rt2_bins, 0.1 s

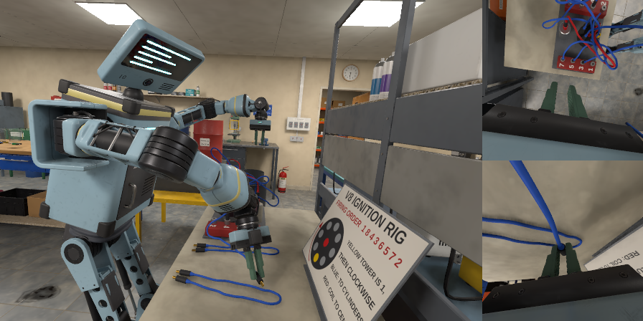R 533 -263 45, 27 -47 -84, 88 48 1, 13. L 517 401 351, -1 -26 -96, -100 7 -1, 21. Base. Camera 512 -855 455, -7 98 -16, 100 8 5

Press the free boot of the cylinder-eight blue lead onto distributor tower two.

0 126 133 142 134 130 125 254 128 128 128 128 128 128 206 128 128 128
